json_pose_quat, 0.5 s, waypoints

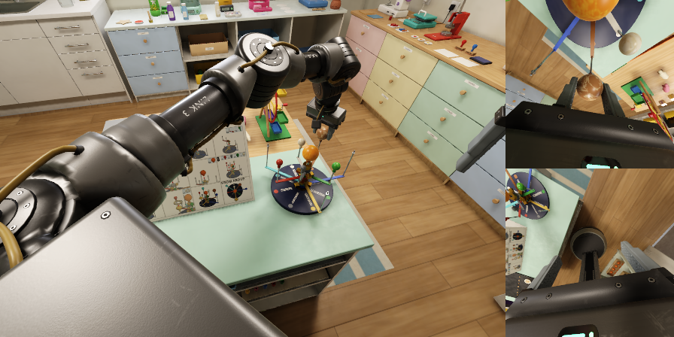R 441 -120 471, 0 0 -100, 0 -100 0, 110. L 751 210 187, 26 -3 -97, 12 99 0, 44. Base. Head 36 48. Camera 114 46 682, 54 39 -74, 59 -81 0
{"right": {"position": [0.441, -0.120, 0.471], "rotation": [0.000, -1.000, 0.000, 0.000], "gripper": 0.110}, "left": {"position": [0.751, 0.210, 0.187], "rotation": [0.129, 0.058, 0.990, -0.007], "gripper": 0.044}, "base": [0.000, 0.000, 0.000], "head": [0.629, 0.839]}

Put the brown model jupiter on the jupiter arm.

{"left": {"gripper": 0.057}}
